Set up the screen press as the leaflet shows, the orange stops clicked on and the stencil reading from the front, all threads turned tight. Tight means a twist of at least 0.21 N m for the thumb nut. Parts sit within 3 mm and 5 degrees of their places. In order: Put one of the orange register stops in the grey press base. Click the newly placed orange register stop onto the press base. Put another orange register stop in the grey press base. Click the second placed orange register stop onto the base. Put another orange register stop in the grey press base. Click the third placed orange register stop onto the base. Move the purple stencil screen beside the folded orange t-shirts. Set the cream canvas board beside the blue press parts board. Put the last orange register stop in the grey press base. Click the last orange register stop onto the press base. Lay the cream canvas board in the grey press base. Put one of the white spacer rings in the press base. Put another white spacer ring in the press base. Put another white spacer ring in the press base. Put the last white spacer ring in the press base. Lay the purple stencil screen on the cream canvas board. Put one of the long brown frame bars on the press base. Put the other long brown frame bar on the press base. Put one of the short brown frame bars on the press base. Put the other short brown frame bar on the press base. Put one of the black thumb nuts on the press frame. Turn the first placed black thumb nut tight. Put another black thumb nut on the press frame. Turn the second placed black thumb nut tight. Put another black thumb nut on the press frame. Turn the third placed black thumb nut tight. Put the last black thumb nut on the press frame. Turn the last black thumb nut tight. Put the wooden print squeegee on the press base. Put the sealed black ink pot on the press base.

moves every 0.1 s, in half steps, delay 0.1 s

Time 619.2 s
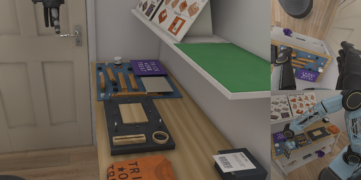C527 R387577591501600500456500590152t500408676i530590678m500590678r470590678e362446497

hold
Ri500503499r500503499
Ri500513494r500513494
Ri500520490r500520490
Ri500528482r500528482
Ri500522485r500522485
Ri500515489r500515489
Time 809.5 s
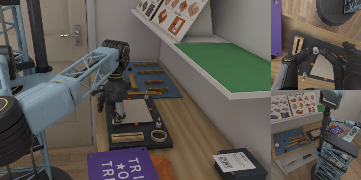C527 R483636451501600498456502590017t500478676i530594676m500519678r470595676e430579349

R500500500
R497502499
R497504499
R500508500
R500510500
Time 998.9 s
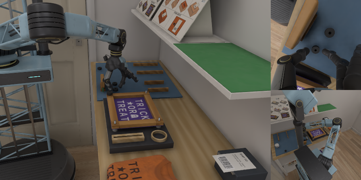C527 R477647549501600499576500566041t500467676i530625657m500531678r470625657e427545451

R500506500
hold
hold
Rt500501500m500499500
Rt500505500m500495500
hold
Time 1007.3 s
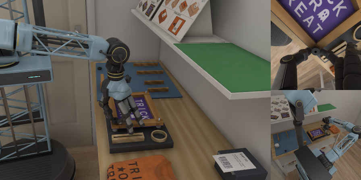C527 R484634450500600499579499439025t500474676i530606671m500522677r470595676e375543417

R501500502500584500500
R500500500500584500500e504470514
R503500501500584500500
R502502499499584498500e505472516
R500500500499586498500
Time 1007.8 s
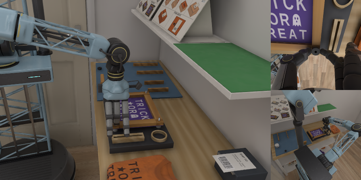C527 R484634450500600499511499401025t500474676i530606671m500523677r470595676e376535421

R500500500500588500500e506470518
R500500500500588500500
R502502499500588500500e509468523
R500500500500588500500
R502500499500576500500t500505498i500501499m500493498e508470521
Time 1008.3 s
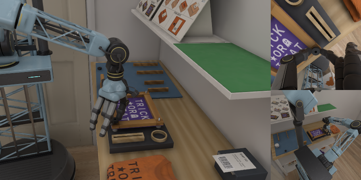C527 R484634450500600499435499424025t500475676i530606671m500523677r470595676e378526426

R500500500500544500500t500501500i500501500m500498500
Rt500499500m500499500
Rt500499500i500502499m500500499
Rt500498500m500501500
Ri500499501
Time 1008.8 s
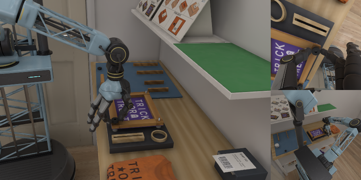C527 R484634450500600499412500452028t500473676i530607671m500525677r470595676e379521429

Rt500497500i500499500m500502500
R500500500
hold
Ri500512492r500513493
Ri500512492m500501500r500517491
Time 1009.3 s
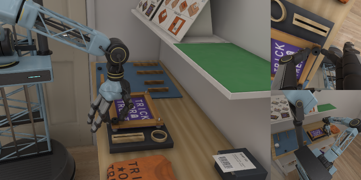C527 R484635450500600499413500452033t500471676i530601675m500527677r470595676e379521429

Ri500518487r500517490
Ri500509493r500516489
Ri500509492r500514490
Ri500508493
R500500500500490500500r500506495
